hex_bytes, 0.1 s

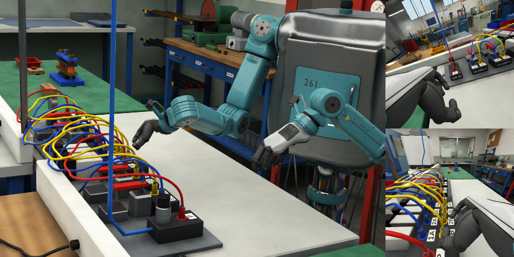R -147 536 1637, -64 76 -8, -12 0 99, 16, tips 17 25 107, 17 69 108, 6 43 74. L 204 481 1340, -25 93 27, 74 1 68, 16, tips 17 -25 106, 17 -69 107, 7 -43 74. Base. Camera 633, 2 28 96, 100 -6 0

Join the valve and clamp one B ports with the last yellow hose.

80F80D7337F18067F0D48800800800800800800800800800800800800800800800D61800800800800800800800800800800800800
